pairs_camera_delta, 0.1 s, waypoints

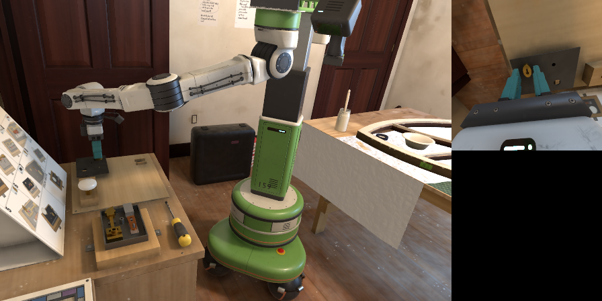R -479 9 1151, -8 90 43, 41 42 -81, 28. Base. Camera 592, 8 -90 -43

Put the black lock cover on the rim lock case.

position x=+0 y=+14 z=+6 rotation rx=-0.1 ry=+0.1 rz=+0.2 grip=+1 | base forward=+0 left=+0 turn_left=+0.0
